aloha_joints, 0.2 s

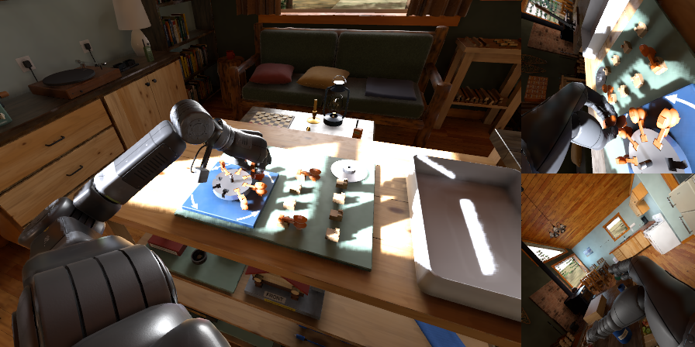R joints 30 132 23 130 -118 77 -21, 362 -354 600, 100 3 -9, 5 -97 23, 96, tips 15 -12 123, 21 106 124, 4 106 125, -13 107 122, -28 104 102. L joints -20 63 43 120 74 -71 -42, 388 473 130, 33 35 -87, -73 69 0, 8, tips 15 -33 124, 24 -55 126, 7 -57 125, -10 -43 56, -22 -42 51. Torso joints 274. Base. Head 49 38. Camera 74 65 534, 49 59 -64, 75 -66 -4
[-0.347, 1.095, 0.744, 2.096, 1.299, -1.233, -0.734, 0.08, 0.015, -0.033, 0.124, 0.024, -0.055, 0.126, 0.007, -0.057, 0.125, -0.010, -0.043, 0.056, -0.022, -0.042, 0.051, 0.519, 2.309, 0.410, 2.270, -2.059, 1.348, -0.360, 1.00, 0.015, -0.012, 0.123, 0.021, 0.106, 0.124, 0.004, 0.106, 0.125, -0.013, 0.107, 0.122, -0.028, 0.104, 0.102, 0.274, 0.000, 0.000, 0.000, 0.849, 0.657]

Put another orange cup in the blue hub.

[-0.387, 1.032, 0.902, 1.937, 1.612, -1.393, -1.245, 0.00, 0.018, -0.052, 0.117, 0.022, -0.046, 0.122, 0.006, -0.048, 0.121, -0.010, -0.043, 0.056, -0.022, -0.042, 0.051, 0.516, 2.311, 0.410, 2.269, -2.060, 1.348, -0.359, 1.00, 0.015, -0.012, 0.123, 0.021, 0.106, 0.124, 0.004, 0.106, 0.125, -0.013, 0.107, 0.122, -0.028, 0.104, 0.102, 0.274, 0.000, 0.000, 0.000, 0.847, 0.657]
